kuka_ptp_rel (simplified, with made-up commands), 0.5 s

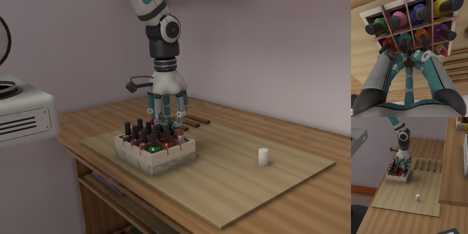R joints -3 25 123 0 32 -21, 494 21 963, 1 0 -100, 91 41 1, 16, tips 0 -15 145, 14 -4 144, 10 12 145, -11 13 145, -16 -4 145. Torso joints 766. Base. Camera -29 -739 1270, 56 78 -30, 80 -59 -5

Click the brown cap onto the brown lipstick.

PTP_REL {A1 -0.01, A2 -1.65, A3 0.03, A4 0.00, A5 1.59, A6 0.01}
GRIP(21.7)
